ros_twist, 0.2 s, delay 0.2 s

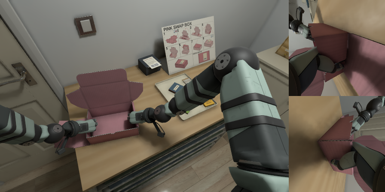R 502 -71 25, 51 -1 -86, 13 99 6, 4, tips 11 31 103, 19 46 104, 3 48 104, -10 50 101. L 528 146 22, 65 3 -76, 8 99 11, 0, tips 12 -28 105, 19 -39 104, 4 -40 104, -10 -40 102. Base. Head -14 49. Camera 127 -20 636, 64 -16 -75, -25 -97 0

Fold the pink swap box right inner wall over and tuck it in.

right_twist: {linear: {x: 0.000, y: 0.001, z: -0.012}, angular: {x: 0.00, y: 0.00, z: 0.00}}
right_gripper: {position: 0.000}
right_thumb: {thumb_x: -0.002, thumb_y: -0.012, thumb_z: 0.005}
right_index: {index_x: 0.001, index_y: 0.005, index_z: 0.002}
right_middle: {middle_x: 0.000, middle_y: 0.000, middle_z: 0.000}
right_ring: {ring_x: 0.000, ring_y: 0.000, ring_z: 0.000}
left_twist: {linear: {x: 0.000, y: 0.000, z: 0.000}, angular: {x: 0.00, y: 0.00, z: 0.00}}
left_gripper: {position: 0.000}
left_thumb: {thumb_x: 0.000, thumb_y: 0.000, thumb_z: 0.000}
left_index: {index_x: 0.000, index_y: 0.000, index_z: 0.000}
left_middle: {middle_x: 0.000, middle_y: 0.000, middle_z: 0.000}
left_ring: {ring_x: 0.000, ring_y: 0.000, ring_z: 0.000}
cmd_vel: {linear: {x: 0.000, y: 0.000}, angular: {z: 0.00}}
head: {pan: 0.00, tilt: 0.00}
